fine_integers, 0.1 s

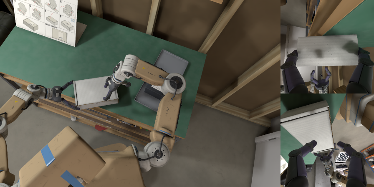R 423 -156 151, 0 43 -90, -95 29 14, 58, tips 0 -38 147, 0 36 147. L 486 3 42, -7 -84 -53, 100 -8 0, 126, tips 0 84 139, 0 -84 139. Base. Camera -7 -122 1230, 32 -18 -93, -28 -96 9
42331,-15616,15122,-16479,23086,5259,5753,0,-3763,14658,0,3650,14666,48624,303,4172,16898,15519,-9314,12610,0,8433,13855,0,-8388,13938,0,0,0

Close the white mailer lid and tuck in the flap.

42860,-19804,15248,-13213,23950,7382,3298,0,-2421,14603,0,2373,14670,48936,323,4100,16572,15771,-9145,12610,0,6187,14685,0,-4989,14936,-2,1,0
